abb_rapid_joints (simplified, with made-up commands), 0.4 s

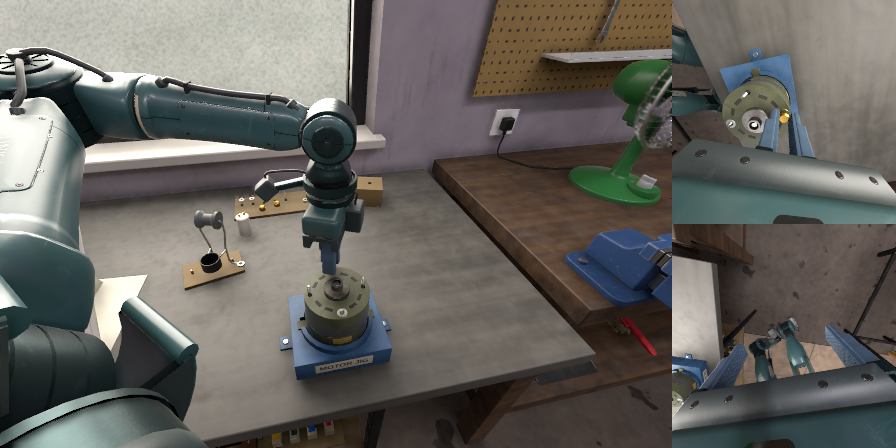R joints 109 65 -84 122 -71 105 -98, 351 -261 233, 1 0 -100, -37 -93 0, 110. L joints 117 59 -114 122 102 -83 -11, 378 241 138, 0 0 -100, 94 35 0, 14. Torso joints 383. Base. Camera 101 48 474, 66 44 -61, 55 -83 0
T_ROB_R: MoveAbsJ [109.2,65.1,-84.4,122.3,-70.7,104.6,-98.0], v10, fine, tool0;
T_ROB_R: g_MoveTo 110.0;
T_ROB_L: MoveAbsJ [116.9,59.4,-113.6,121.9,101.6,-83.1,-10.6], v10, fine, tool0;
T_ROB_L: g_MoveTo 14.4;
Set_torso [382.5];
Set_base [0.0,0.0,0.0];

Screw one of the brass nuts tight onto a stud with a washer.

T_ROB_R: MoveAbsJ [109.3,65.0,-84.4,122.2,-70.6,104.7,-97.9], v10, fine, tool0;
T_ROB_L: MoveAbsJ [114.8,59.9,-111.0,121.8,101.1,-84.4,-65.0], v30, fine, tool0;
T_ROB_L: g_MoveTo 0.2;
Set_torso [381.7];
Set_base [0.0,-0.1,0.0];
